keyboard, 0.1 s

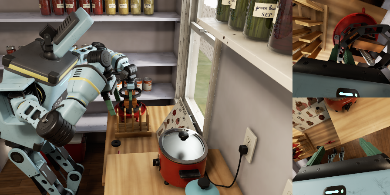R -125 514 924, 26 97 -2, -7 0 -100, 110. L -103 813 1570, -1 100 0, -9 -1 100, 19. Base. Camera 1004, 0 46 89, 100 -1 0

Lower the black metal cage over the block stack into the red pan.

L> f1 x9
